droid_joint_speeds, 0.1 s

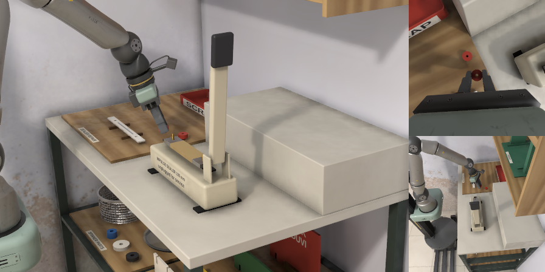R joints -25 11 -12 119 -15 35 46, 506 69 57, 32 -12 -94, -36 -93 0, 24. Torso joints 391. Base. Camera -122 -1436 645, 41 84 -36, 89 -46 -4

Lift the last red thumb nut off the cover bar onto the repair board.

[-0.55, 0.11, -0.58, 0.07, 0.20, -0.17, -0.12, 0.87, 0.006, 0.000, 0.000, 0.00]
